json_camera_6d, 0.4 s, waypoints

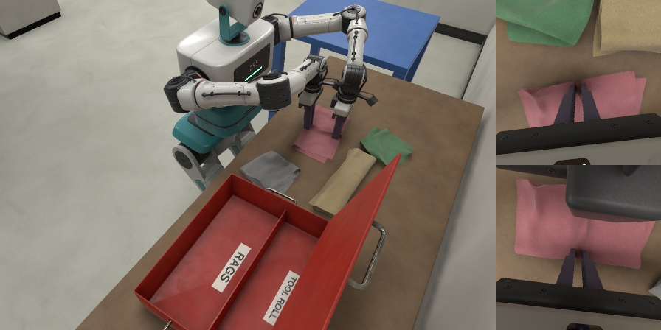R 233 -158 1304, 5 67 74, -47 67 -58, 15. L 334 -117 1269, -1 65 76, -46 67 -59, 14. Base. Camera 904, 1 -65 -76
{"right": {"position": [0.233, -0.158, 1.304], "rotation": [0.883, 0.315, -0.347, -0.466, 0.672, -0.575], "gripper": 0.015}, "left": {"position": [0.334, -0.117, 1.269], "rotation": [0.890, 0.349, -0.293, -0.455, 0.670, -0.586], "gripper": 0.014}, "base": [0.000, 0.000, 0.000]}

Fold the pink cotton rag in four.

{"right": {"position": [0.233, -0.157, 1.304], "rotation": [0.883, 0.314, -0.348, -0.466, 0.670, -0.578], "gripper": 0.009}, "left": {"position": [0.333, -0.117, 1.271], "rotation": [0.889, 0.355, -0.290, -0.458, 0.668, -0.586], "gripper": 0.006}, "base": [0.000, 0.000, 0.000]}
